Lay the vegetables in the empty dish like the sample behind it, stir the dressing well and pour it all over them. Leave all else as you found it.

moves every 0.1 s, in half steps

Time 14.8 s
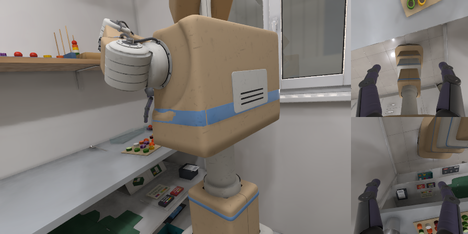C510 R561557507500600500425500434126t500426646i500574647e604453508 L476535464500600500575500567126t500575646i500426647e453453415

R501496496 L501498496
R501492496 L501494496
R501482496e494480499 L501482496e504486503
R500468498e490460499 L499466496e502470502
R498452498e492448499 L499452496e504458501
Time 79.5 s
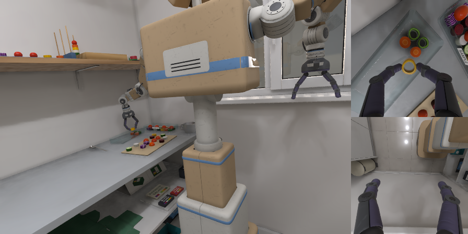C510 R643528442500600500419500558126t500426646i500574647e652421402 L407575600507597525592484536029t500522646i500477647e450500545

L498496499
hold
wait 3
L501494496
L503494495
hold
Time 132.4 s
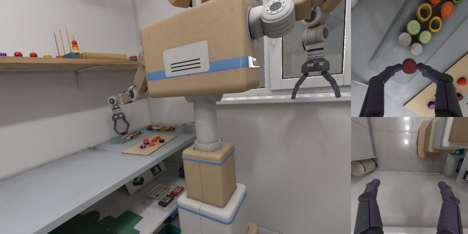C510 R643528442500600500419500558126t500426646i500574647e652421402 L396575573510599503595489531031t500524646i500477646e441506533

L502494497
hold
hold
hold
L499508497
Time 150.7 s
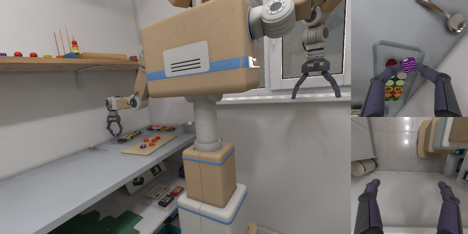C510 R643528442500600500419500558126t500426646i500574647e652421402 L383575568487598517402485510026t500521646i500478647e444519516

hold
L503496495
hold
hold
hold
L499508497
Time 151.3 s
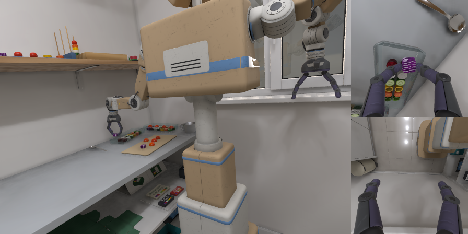C510 R643528442500600500419500558126t500426646i500574647e652421402 L384575568486598517402485510026t500521646i500478647e445519516

L499522497
L499540497
L499550497
L501544498
L501530498
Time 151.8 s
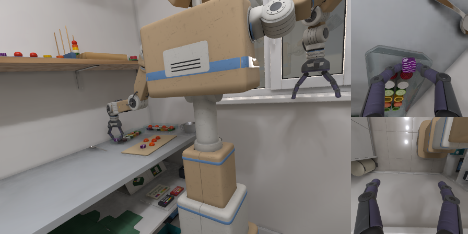C510 R643528442500600500419500558126t500426646i500574647e652421402 L384585568487598517402485510026t500521646i500478647e443519515

L502514497
hold
hold
hold
Le505500506
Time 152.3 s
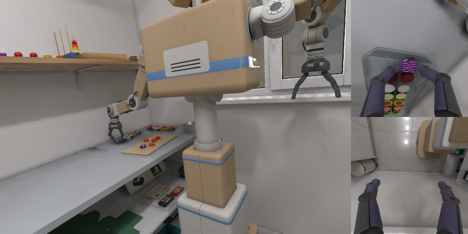C510 R643528442500600500419500558126t500426646i500574647e652421402 L384587567486598517402485510026t500521646i500478647e443519515

hold
Lt500495499e511500512
Lt500498500i500504499
Lt500501500i500499500
Lt500502500i500497500
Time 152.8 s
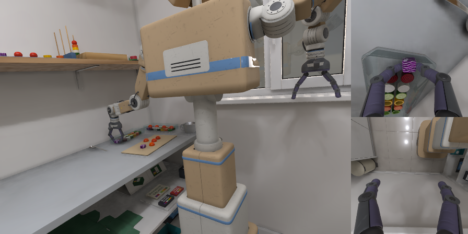C510 R643528442500600500419500558126t500426646i500574647e652421403 L384587567487598517402485510028t500522647i500477647e445519517

Lt500504500i500496500
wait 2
Lt500500499
Li500499500
L498494499
L498490499i500498500
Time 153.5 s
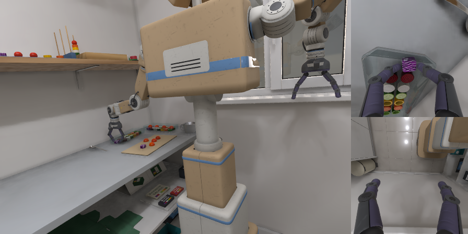C510 R643528442500600500419500558126t500426646i500574647e652421403 L384587567486598517402485510035t500525646i500473647e445519517

L499474497t500501500i500500499
L502454497
L517438485497498501500i500502500
L540434467494498498500
L568452443488500497500
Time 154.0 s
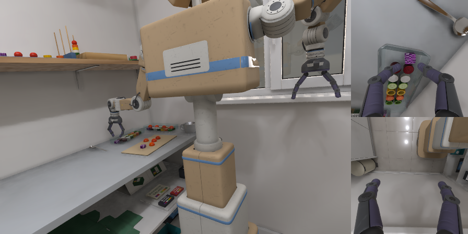C510 R643528442500600500419500558126t500426646i500574647e652421403 L387575565486598515402485509035t500526646i500474647e449521514

L591478424483500496500
L605496414482500495500
L609502412482500495500
L606504413480500494500
L607504411480498494500
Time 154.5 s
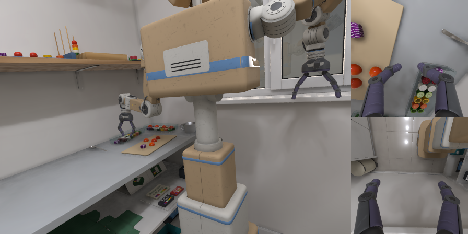C510 R643528442500600500419500558126t500426646i500574647e652421403 L413573544489599501401489511035t500526646i500475647e465529495

L606504413480498494500e547502411
L605504414480500494500e541496409
L591502424483500493500
L564502445489500495500
L540502467492500497500
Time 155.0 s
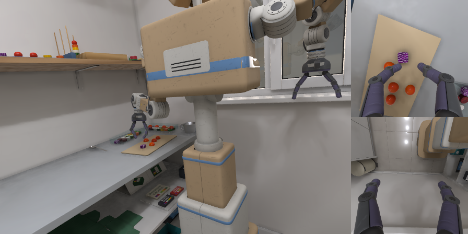C510 R643528442500600500419500558126t500426646i500574647e652421403 L437574525492599487401493512035t500526646i500475647e475528475

L517502485
L503500495
hold
hold
hold
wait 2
